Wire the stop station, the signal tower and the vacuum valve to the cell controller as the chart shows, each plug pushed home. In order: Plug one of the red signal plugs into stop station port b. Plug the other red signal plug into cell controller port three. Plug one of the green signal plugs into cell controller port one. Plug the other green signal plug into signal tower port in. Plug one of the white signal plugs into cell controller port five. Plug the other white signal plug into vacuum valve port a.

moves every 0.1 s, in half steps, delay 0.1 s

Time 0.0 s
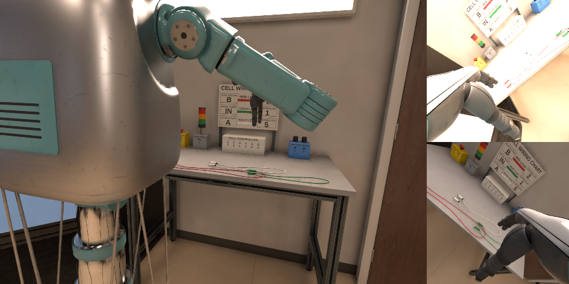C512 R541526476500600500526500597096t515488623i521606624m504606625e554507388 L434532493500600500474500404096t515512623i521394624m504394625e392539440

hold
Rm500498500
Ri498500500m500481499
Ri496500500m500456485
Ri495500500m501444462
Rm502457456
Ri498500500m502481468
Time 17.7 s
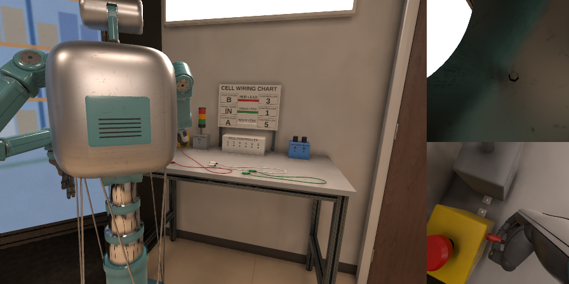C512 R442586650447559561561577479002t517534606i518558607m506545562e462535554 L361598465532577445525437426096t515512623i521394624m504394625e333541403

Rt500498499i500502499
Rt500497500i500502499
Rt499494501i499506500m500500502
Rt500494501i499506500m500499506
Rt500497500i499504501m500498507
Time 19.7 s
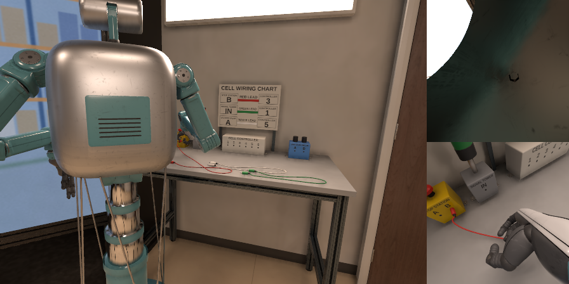C512 R453576599436567538575546547011t517528607i517566608m506543574e501552506 L361598465532577445525437426096t515512623i521394624m504394625e333541403

R509500408519452476500e577454415
R509504408520452477500e572446417
R509510408520454477500e566438418
R509518408519454476500
R508524410519454476500
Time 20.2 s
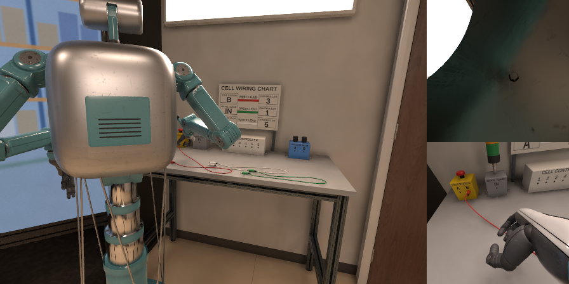C512 R455577575439575524555520581011t517528607i517566608m506543574e519537484 L361598465532577445525437426096t515512623i521394624m504394625e333541403

R505530415518456478500
R499534426516462481500
R490540453510474487500
R483542478507486492500
R484526495
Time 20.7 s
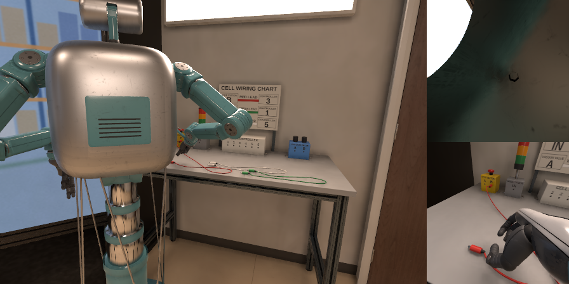C512 R455586557446583515528501596011t517528607i517566608m506543574e522530473 L361598465532577445525437426096t515512623i521394624m504394625e333541403

R494510499
hold
hold
hold
R481508505e492516514
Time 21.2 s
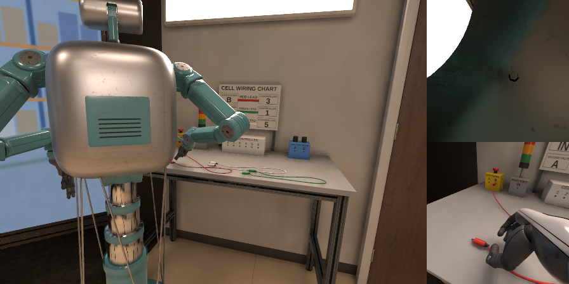C512 R454588556446583516527500596011t517528607i517566608m506543574e521531472 L361598465532577445525437426096t515512623i521394624m504394625e333541403

R463518511e478534517
R461528512
R467536509
R478534506
R489528503
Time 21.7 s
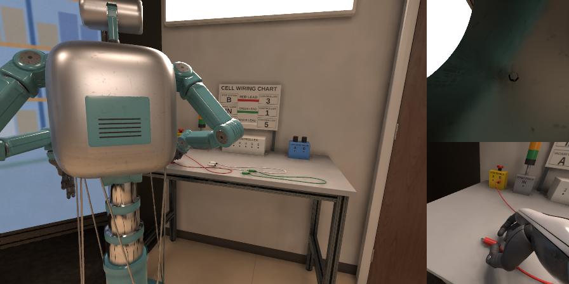C512 R446595558446583516527500596011t517528607i517566608m506543574e514540475 L361598465532577445525437426096t515512623i521394624m504394625e333541403

R497516501
hold
hold
Rt500502500i501497500
Rt500505500i501495500
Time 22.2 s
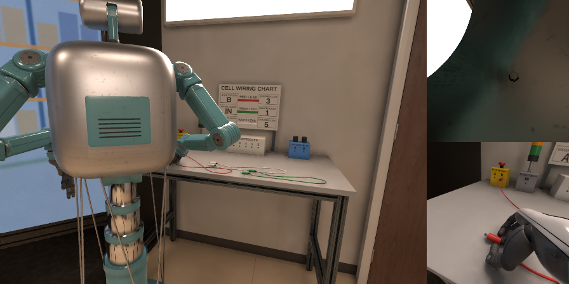C512 R445597559446583516527499596011t518528606i518566608m506543574e513541475 L361598465532577445525437426096t515512623i521394624m504394625e333541403

hold
Ri500495500
Ri500495500
Ri500495500
Rt499501499i500497499
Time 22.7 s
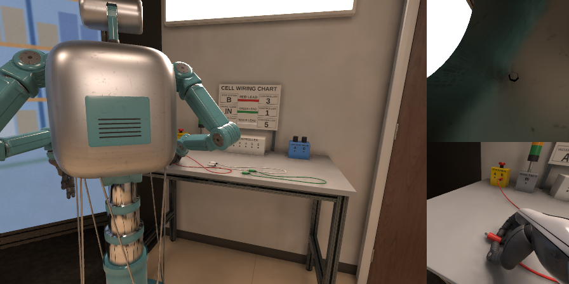C512 R445597559446583516527499596003t518532607i518559608m506543574e513541475 L361598465532577445525437426096t515512623i521394624m504394625e333541403

Rt500509495i502491495m500500498
Rt501517490i503485490m500500497
Rt502518489i504484489m500500497
Rt502519490i503482489m500500497
R500494500t502515493i503485492m500500497
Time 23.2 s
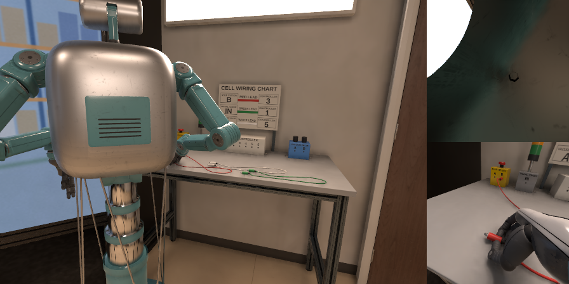C512 R445597559446583516527499596001t518535604i519557606m506543571e512541475 L361598465532577445525437426096t515512623i521394624m504394625e333541403

R500486500i503485492m500500497
R502474501m500500497
R502464501t501510495i502489494m500500497
R500458500t501508497i502491496m500500497
R498460499m500500497
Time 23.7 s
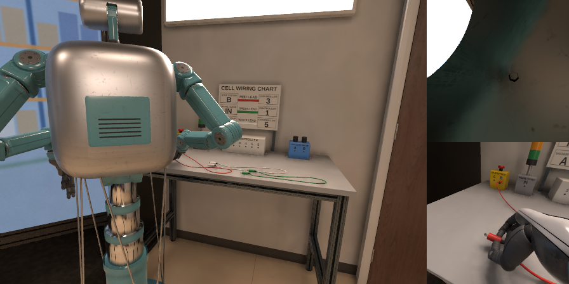C512 R446590559446583516527500596001t518534605i518558608m507543566e515539475 L361598465532577445525437426096t515512623i521394624m504394625e333541403

R500474500i502491495
hold
Rm500501499
hold
hold
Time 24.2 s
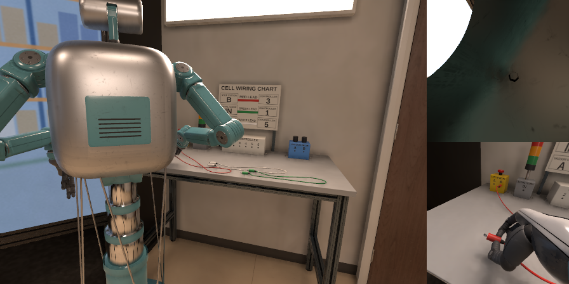C512 R446587559446583515527500596001t518534606i519558608m506544563e516538476 L361598465532577445525437426096t515512623i521394624m504394625e333541403

R525494512497512501500e504494500
R552486526495526504500e506492494
R578480536494538506500e503492490
R593476543493546505500e501496491
R602478548493552505500t502509496i502490494m500501499e498500496
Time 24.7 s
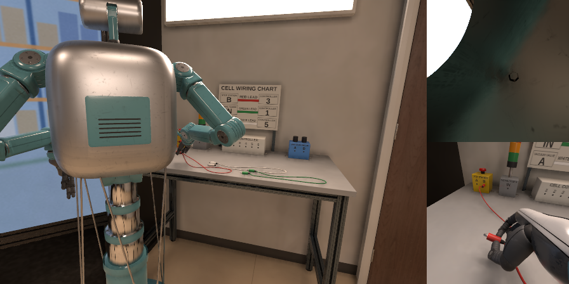C512 R460583566448582525550505587002t518534606i519558608m506544563e517536474 L361598465532577445525437426096t515512623i521394624m504394625e333541403

R607484551492554507500t502511494i502488492e493508505
R609490552492554507500t502513493i502486490e490516513
R607496551492554507500t502515492i502484489e489522523
R607498551493554505500t502517491i502483488e487524534
R609500552493554505500t502519489i503482487e488526544
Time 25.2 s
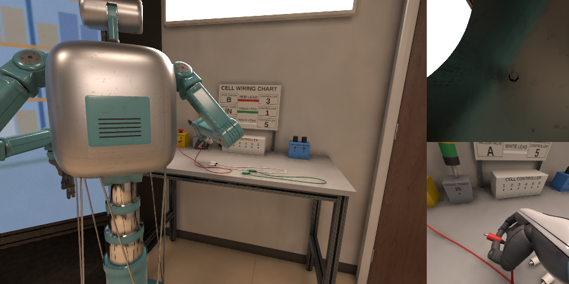C512 R488581580459581541583515553001t518535605i518557607m506545562e515540479 L361598465532577445525437426096t515512623i521394624m504394625e333541403

R608500554493552505500e491524555
R608500554491552504500e492522565
R606502553491554504500t503519490e492518574
R606504553492554507500e492514581
R605506554493554505500e493506588
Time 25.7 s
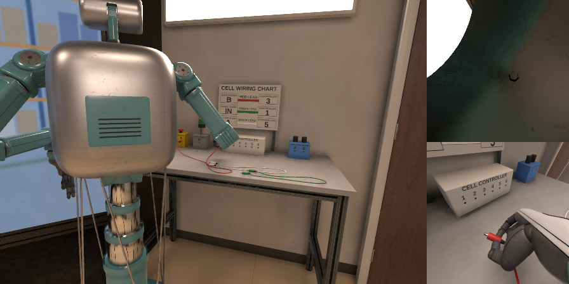C512 R517581594476583550597523508001t518535605i519557607m506545562e513545496 L361598465532577445525437426096t515512623i521394624m504394625e333541403

R605508554493552505500e492498593
R596512554493548505500e494492594
R583514553494540503500e493486591
R558518552496524500500
R533518547498512499500
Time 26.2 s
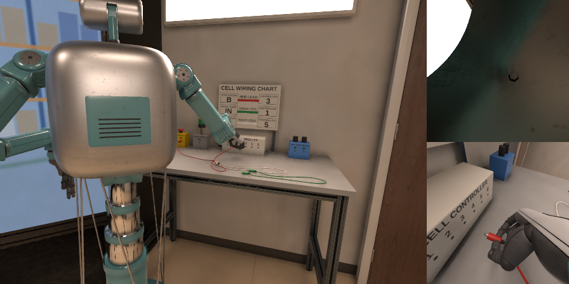C512 R540585608491586551592527471001t519535605i519557607m506545562e511542518 L361598465532577445525437426096t515512623i521394624m504394625e333541403

R513512529
hold
R500502500t502517491i503483488
Rt502513494i503486491m500500499
Rt502509497i502490494
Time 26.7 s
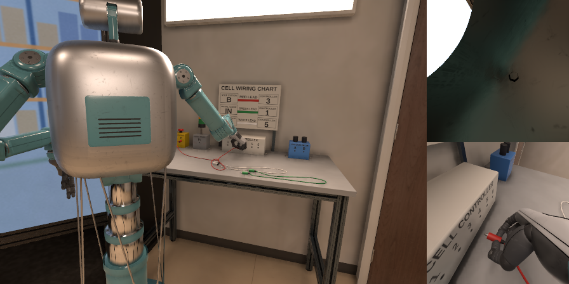C512 R542586612493586551591526469001t518535605i519557607m506545562e510541523 L361598465532577445525437426096t515512623i521394624m504394625e333541403

Rt502507497i502491495
Rt501508497
Rm500500501
R501500505500498500500
R503502518500496500500
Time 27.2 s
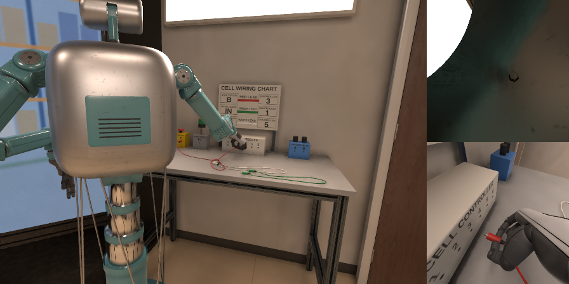C512 R542587612493586551592526469002t519534606i520557608m506545562e510541523 L361598465532577445525437426096t515512623i521394624m504394625e333541403

R505502526501496498500
R508502526
R507500520
R504498516
R504498514
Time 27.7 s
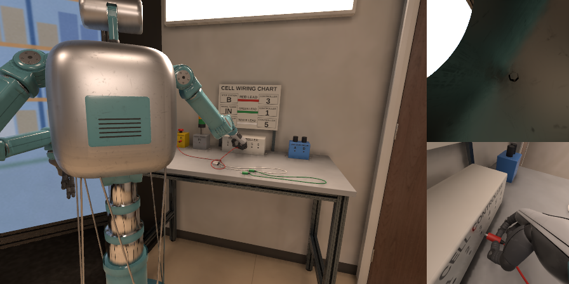C512 R543587618492586551592526471002t519534606i520557608m506545562e509539528 L361598465532577445525437426096t515512623i521394624m504394625e333541403

R503498511
R503498511
R502496513t502510496i501490494
R501496514t503512494i502488492
R502498517t503514493i502486491
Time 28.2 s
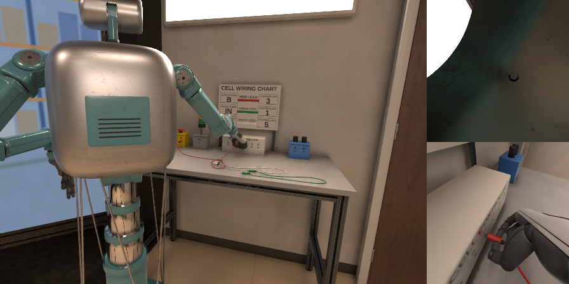C512 R543587620492586551592526471002t518534606i518557607m506545562e508538531 L361598465532577445525437426096t515512623i521394624m504394625e333541403

R502498517t503516492i503485491
R503496518t504518491i504484490
R503496518t504519490i504482488
R502496520502498501500
R503498515
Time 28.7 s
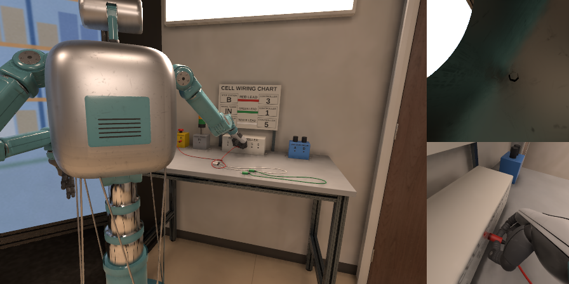C512 R544587621492586551592526471001t517535605i519557607m506545562e508537533 L361598465532577445525437426096t515512623i521394624m504394625e333541403

hold
hold
hold
R500498504t503518489
R499500495
hold
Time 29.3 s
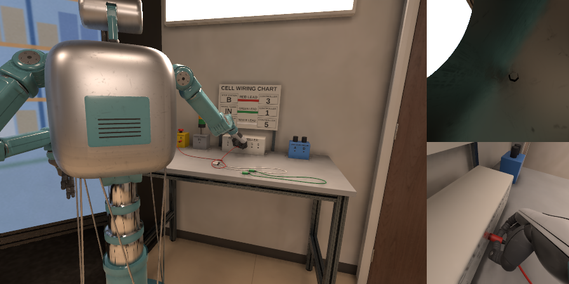C512 R544587621492585552592526471001t517535605i519557607m506545562e508538532 L361598465532577445525437426096t515512623i521394624m504394625e333541403

Rt502514493i503486492
Rt500505498i501495498
R499498497t500499500i500499500
R501478482t500498500i500501500
R503456460500498500500t500498500i500501499
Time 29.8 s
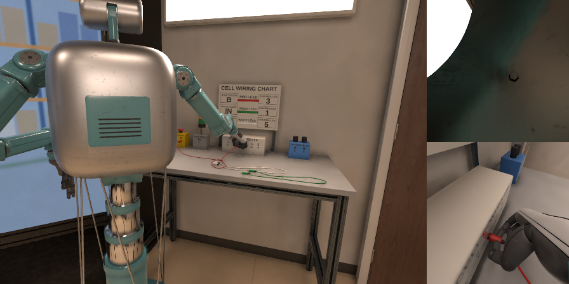C512 R544586621492585551592526472003t518534606i518559608m506545562e509538530 L361598465532577445525437426096t515512623i521394624m504394625e333541403

R505448424503486499500t499498499i500502499e545508411
R508458398504474498500t499494501i499507500m500499504e548508373
R516476382506458494500t500496500m500499506
R520488378508446493500t500497501
R524496375508442493500m500500506
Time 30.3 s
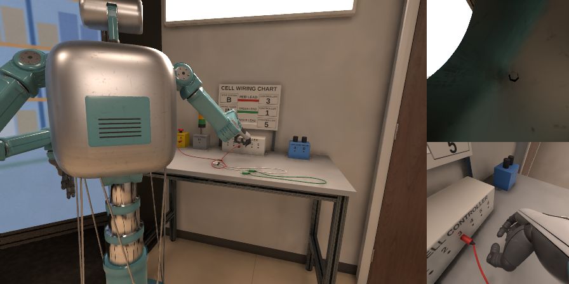C512 R546577598483584551597524494011t517528606i518565608m506544567e519540498 L361598465532577445525437426096t515512623i521394624m504394625e333541403

R526498376508442493500i500501500m500500506e513458346
R525500378508440493500m500499505
R524498380508440493500e500438377
R525498382510442494500e490446402
R524500384510444494500m500500501e490450422
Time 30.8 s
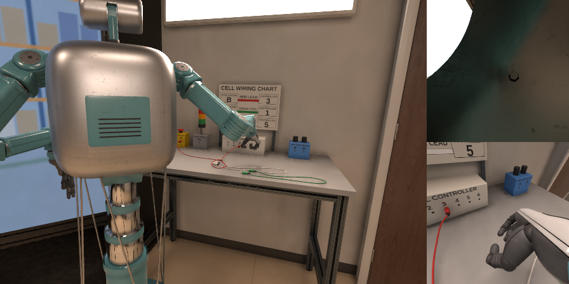C512 R551576566462582543588517545011t517528606i517566608m506543574e520527464 L361598465532577445525437426096t515512623i521394624m504394625e333541403

R523502389508446493500e480478447
R524504391508446493500e466520475
R520512391510444494500e470534496
R517522387510440494500e491520508
R513532390508442493500
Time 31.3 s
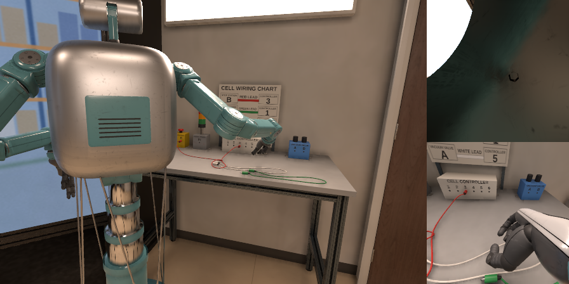C512 R557577536450582528557507582012t517528606i517566608m506543574e514528457 L361598465532577445525437426096t515512623i521394624m504394625e333541403

R510538399507446495500
R497542429505460496500
R484544463501476498500
R480534486500488500500
R490518497
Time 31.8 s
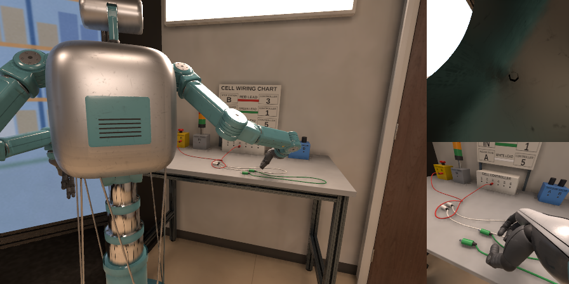C512 R557587517446583515526500596012t517528606i517566608m506543574e516529461 L361598465532577445525437426096t515512623i521394624m504394625e333541403

hold
hold
hold
R497500517
R497502533t500504499i500496499m500500499
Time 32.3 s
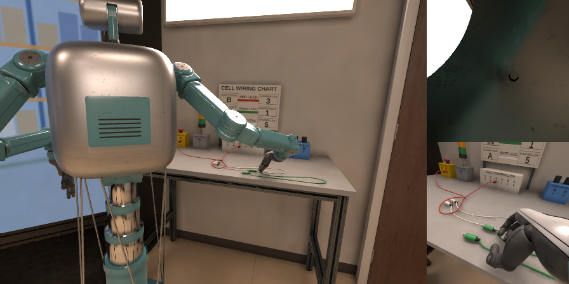C512 R557588517446583514525500597012t517528606i517566608m506543574e516529462 L361598465532577445525437426096t515512623i521394624m504394625e333541403

R496504542500502500500t500502500i500498500m499500500
R498504543t501504499i501496499m500500499
R495506541500504500500t500499500i500500501m500500501
R490510538t500499500
R484518528
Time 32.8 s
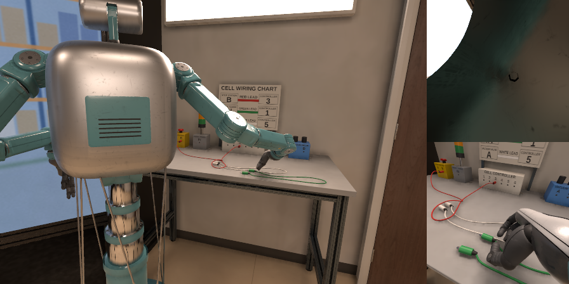C512 R555590527446583515527500596007t517531606i518563608m506543574e517532466 L361598465532577445525437426096t515512623i521394624m504394625e333541403

R479524516
R483528506
R487526502
R494516499
R496506495
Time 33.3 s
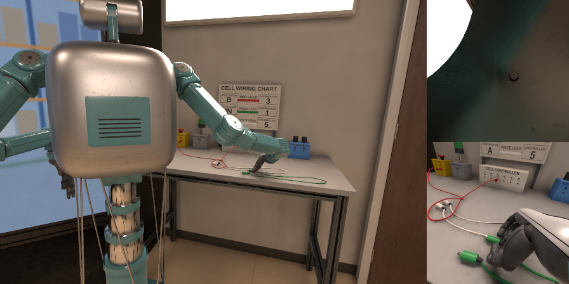C512 R551596530446583515527500596009t517530606i518564608m506543575e514535467 L361598465532577445525437426096t515512623i521394624m504394625e333541403

R499500495
R499500495
R500504496
R499508497
R500510500
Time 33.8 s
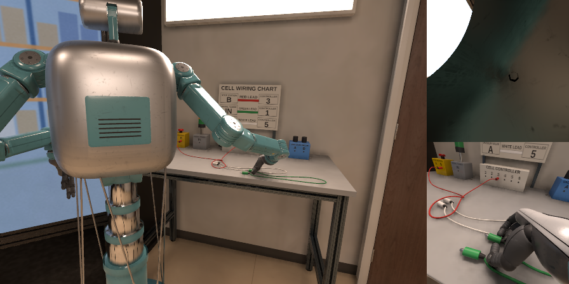C512 R551596529446583515527500596009t517530606i518564608m506543575e514535467 L361598465532577445525437426096t515512623i521394624m504394625e333541403

R500510500
R499510497
hold
Rt500505500i500496501
hold
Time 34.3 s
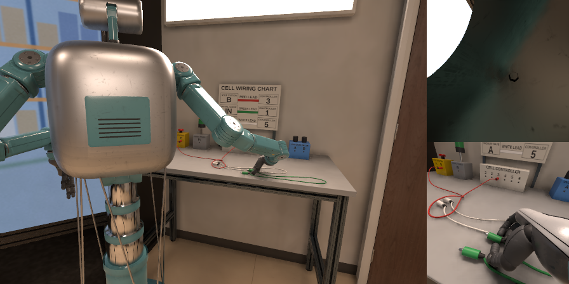C512 R551597530446583516527499596008t517530606i518563607m506543575e514535467 L361598465532577445525437426096t515512623i521394624m504394625e333541403

Ri499501501
R498508496497500501500i499503501
Rt501501499i500497500m500500499
Rt502509495i502489496m500500497
Rt502516490i503483491
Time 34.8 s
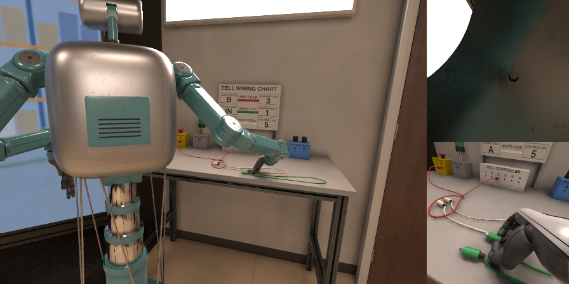C512 R551597530446583516527500596003t518534606i518561606m506543574e514535467 L361598465532577445525437426096t515512623i521394624m504394625e333541403

R499506497t502518489i503482490m500500497
R499500497m500500497
R499492497m500500497
R498482499t502518489i502482490m500500497
R498470499t502519489i503481489m500500497
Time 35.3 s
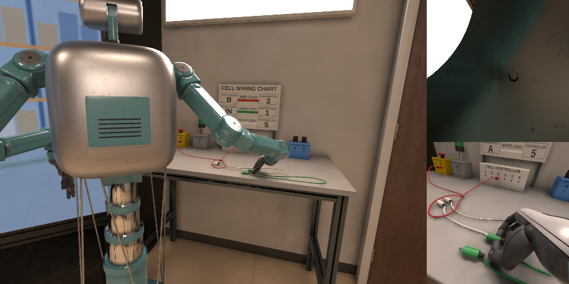C512 R551596529446583515527500596001t518536606i520559607m506543569e514535466 L361598465532577445525437426096t515512623i521394624m504394625e333541403

R500462500
R500458500t502519488m500500497
R500466500
R500484500m500500497
hold
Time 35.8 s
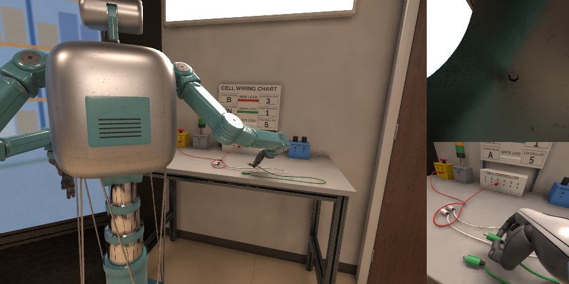C512 R551587529446583515527500596000t518536606i518558608m506543565e514532462 L361598465532577445525437426096t515512623i521394624m504394625e333541403

hold
Rm500501499
R498498503500502500500
R490490524497514501500
R482484550494528503500
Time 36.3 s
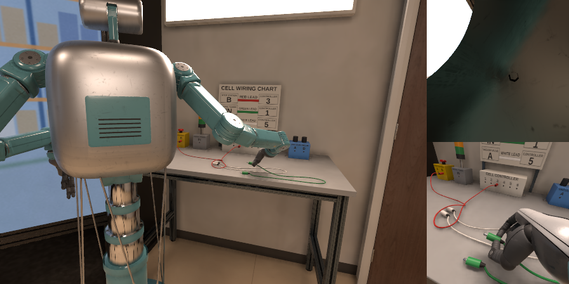C512 R550586531447583516531501595001t518536606i518558608m506544563e513532461 L361598465532577445525437426096t515512623i521394624m504394625e333541403

R471478573493542505500
R465476591492552507500
R459478601490558506500
R457484605490558506500
R457490605492558507500
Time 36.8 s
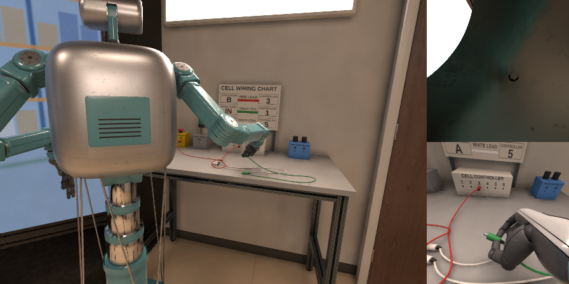C512 R541582555453583531568512572001t518536606i518558608m506544563e511534460 L361598465532577445525437426096t515512623i521394624m504394625e333541403

R459496606493560508500e474564568
R459498606492560507500e461580595
R460500604490560506500
R460502604490560506500
R461502607490560506500
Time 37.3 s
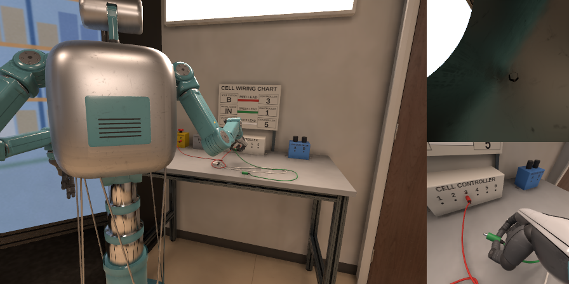C512 R531581582468583546594521527001t518536606i518558608m506544563e502551484 L361598465532577445525437426096t515512623i521394624m504394625e333541403

R461504607488560505500
R460508604488558505500
R464512602490554506500e453494644
R470514596491548504500e458478631
R486518580495530501500
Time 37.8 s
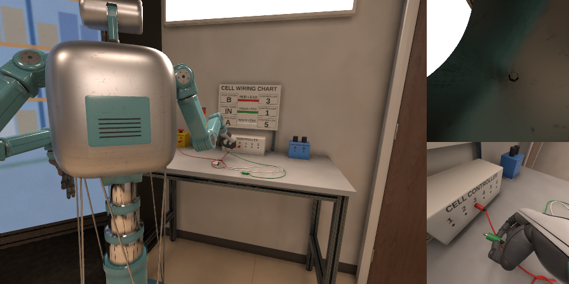C512 R522584609488587549594526477000t518536606i518558607m506544563e489553522 L361598465532577445525437426096t515512623i521394624m504394625e333541403

R499518562497514501500
R504514533
R503504511
hold
hold
hold
